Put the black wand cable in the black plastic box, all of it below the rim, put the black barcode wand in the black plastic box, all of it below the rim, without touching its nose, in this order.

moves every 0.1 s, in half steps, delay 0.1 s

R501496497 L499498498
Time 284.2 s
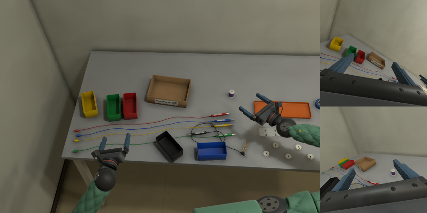C554 R582839503436508576576502564110e712801385 L429828452513509599593464491110e357891315

R498498497
R493498497500498500500
R485500495498494501500 L500496496
R476504496498488501500
R467508492497484502500
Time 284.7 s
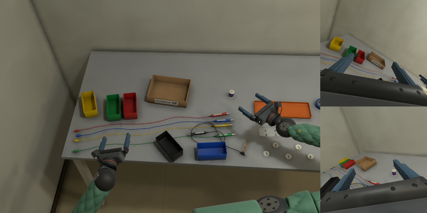C554 R579840502433508573574503567110e712804387 L429828452513509599593464491110e357891315

R457510491496480500500
R449512489495476499500
R442514486493474497500
R435516481492470498500
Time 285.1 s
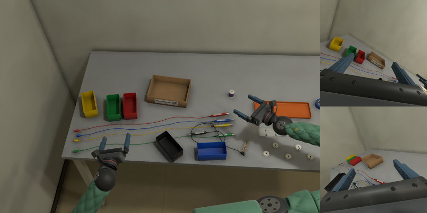C554 R571843501423510563564505577110e712812395 L429828452513509599593464491110e357891315

R428520478491466496500
R426522477491464493500
R424526474491464489500e479548578
R423526469492464486500e474546581
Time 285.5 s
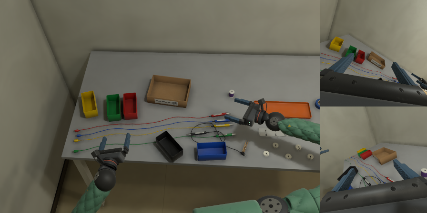C554 R556847497411517543544509589110e709822408 L429828452513509599593464491110e357891315

R426528470493464481500e465550589
R426528470494462478500e459544592
R430530472495464475500e454538598
R437534472494466471500e449532594
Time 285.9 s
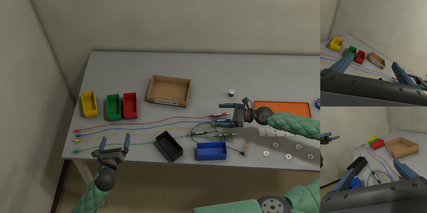C554 R541854492406530518522509597110e702831424 L429828452512509599593464491110e357891315

R439528476497468467500
R448528480498472466500
R454526486502476464500e437508586 Le501502502
R463522492504480465500e437498582
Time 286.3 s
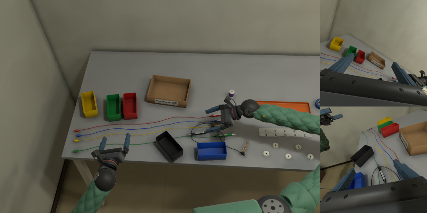C554 R529862487415553496501509600110e692835441 L429828452513509599593464491110e357891315

R465520496505482462500e434492584
R468518501507484461500e431488579 Le501502502
R480512505507490465500e438486563
R484504508508492467500e445482556
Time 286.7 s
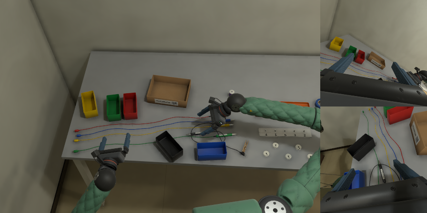C554 R523865488430571490492506600110e680832455 L429828452512509599593464491110e357891315

R486500508508494470500e443480553
R489498509508496474500
R492496510508498479500
R495494508507500484500
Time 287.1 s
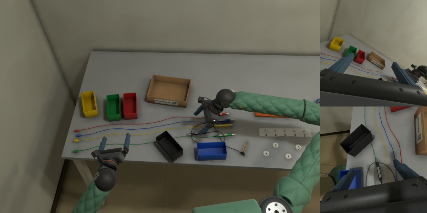C554 R521866490446584492490503599110e671829463 L429828452512509599593464491110e357891315

R496494505506500487500
R498496501504500491500
R497496499
hold
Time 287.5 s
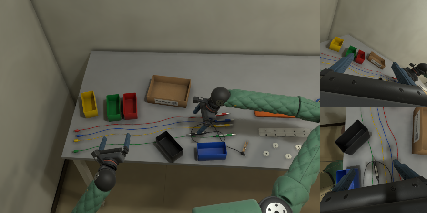C554 R520866491453588495489500599110e668827465 L429828452513509599593464491110e357891315

hold
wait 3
R500494496
hold
hold
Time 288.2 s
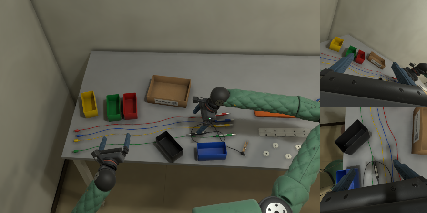C554 R520865491453588495489500599110e668827465 L429828452513509599593464491110e357891315

hold
R503512498500500500460
R507526496500500500460e502502499
R510538497500500500460
R510542497500500500460
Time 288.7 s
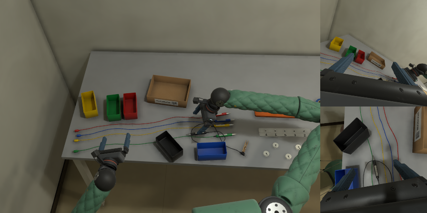C554 R521869491453588495490500599094e669828464 L429828452513509599593464491110e357891315

R510546497502500499460
R510546497502500499460
R508542498500500500478
R509542499
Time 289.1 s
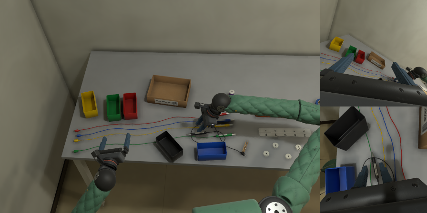C554 R523880491454588495489500599022e671831463 L429828452513509599593464491110e357891315

R506538499
R503534498
R499530498
R499526498
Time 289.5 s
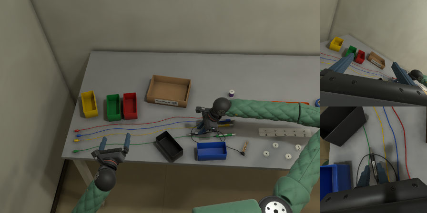C554 R524887491453588495490500599022e672833463 L429828452513509599593464491110e357891315

R500516496
hold
hold
hold
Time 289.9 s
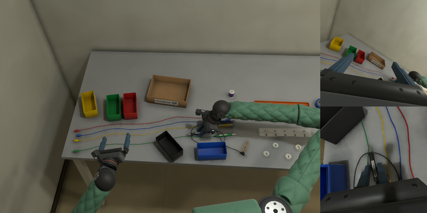C554 R524890491453588495490500599022e672834463 L429828452513509599593464491110e357891315

hold
R499496498500500500479
hold
hold
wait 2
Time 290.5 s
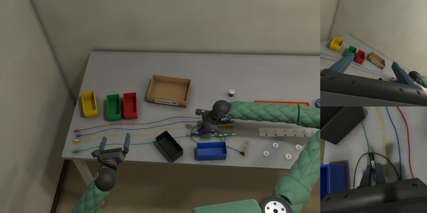C554 R524890491453588495490500599013e671834463 L429828452513509599593464491110e357891315

hold
R502492499501500495500
R506488499503500489500
R509486499502500485500
R511484498503500482500e476484519
R512484500502500480500
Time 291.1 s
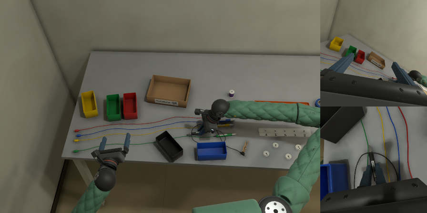C554 R525889491460592496490500599013e669832465 L429828452513509599593464491110e357891315

R512482500503500477500
R513484499503500477500
R513480499503500477500
R515480498502500480500
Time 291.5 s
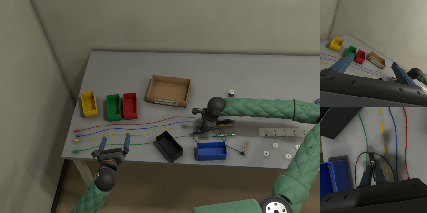C554 R528886492474597498489500599013e665829468 L429828452513509599593464491110e357891315

R515482498501500478500
R518482499503500477500
R516480500502500480500
R516472500502500492500
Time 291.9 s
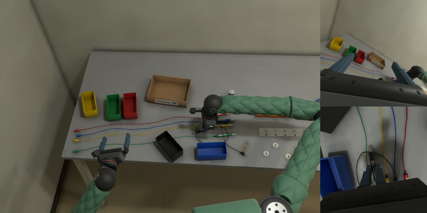C554 R532882492490600499489500599013e661826471 L429828452513509599593464491110e357891315

R513462499500500504500
R511452498498500515500
R506452499497500523500
R504462500498500520500 L499498498
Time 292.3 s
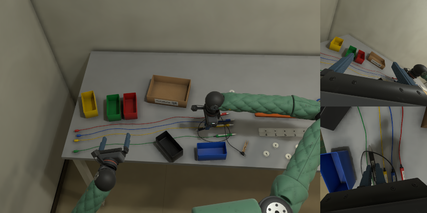C554 R534875492485599498489500599013e667826466 L429828452513509599593464491110e357890315

R502474499499500514500
R501486497
R501492497499500503500
L498498497
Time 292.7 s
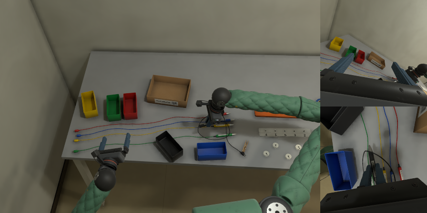C554 R534871492476597497489500599013e670827464 L429828452513509599593464491110e357891315

hold
R498498497
hold
L501498497
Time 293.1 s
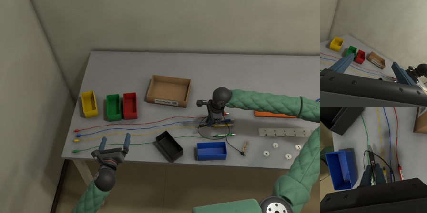C554 R534871492476597497489500599013e670827464 L429828452513509599593464491110e357890314

hold
R501496497
hold
hold
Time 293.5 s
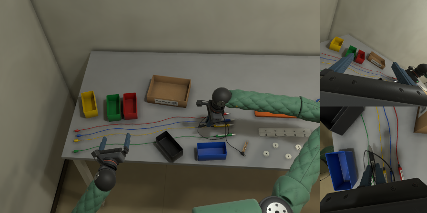C554 R535871492476597497489500599013e670827464 L429828452513509599593464491110e357891315

hold
R499496498
hold
hold
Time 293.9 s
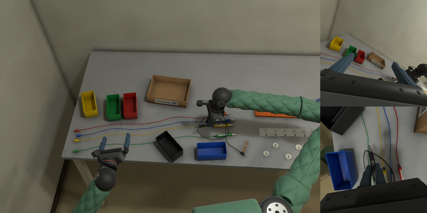C554 R534871492476597497489500599013e670827464 L429828452513509599593464491110e357891315

hold
hold
hold
hold
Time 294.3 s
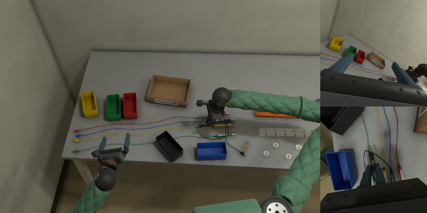C554 R534871492476597497489500599013e670827464 L429828452513509599593464491110e357891315

hold
hold
R500490496500512500500
R501482495500524500500e498492501
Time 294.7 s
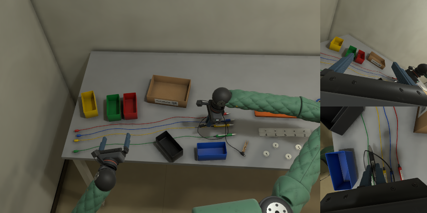C554 R534871492476597498492500600013e670827464 L429828452513509599593464491110e357891315

R500474493502532499500e497486502
R500472493502536499500
R499470494500542500500
R500470493500546500500
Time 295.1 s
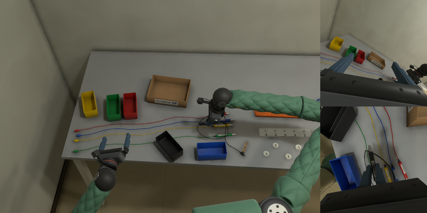C554 R535867491476597504514500599013e670824463 L429828452512509599593464491110e357891315

R499468491500550500500
R499464491500554500500
R498464489499556498500
R498462489497558495500e472474519
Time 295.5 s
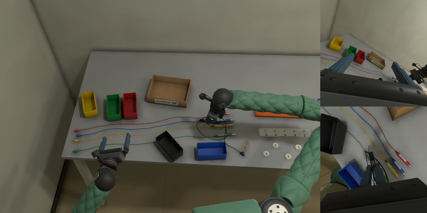C554 R535860490480597512553500585013e669822464 L429828452513509599593464491110e357891315

R498462489491560489500
R499460491486562485500
R499460491481564484500
R499462491474564483500
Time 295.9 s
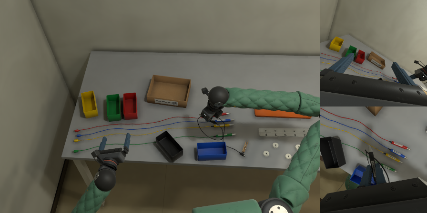C554 R535853489492599511580500560013e662816469 L429828452512509599593464491110e357891315

R501464490467562485500e457474526
R500466488465558488500e465478519
R501466490464558491500e473484514
R499468491464556494500
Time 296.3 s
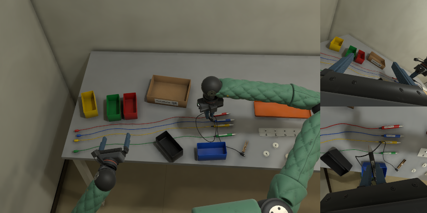C554 R535847487502599490598501520013e656812472 L429828452513509599593464491110e357891315

R499470491464552498500
R499474491469548502500
R500476493473544505500
R500480493475540505500
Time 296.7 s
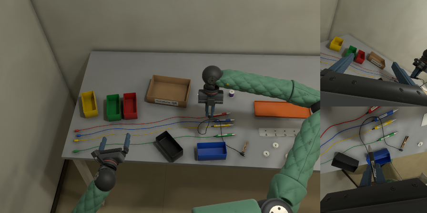C554 R535841486494594467599500483013e658813471 L429828452513509599593464491110e357891315

R499484494480536505500
R499486494484530505500
R499490494490518503500
hold
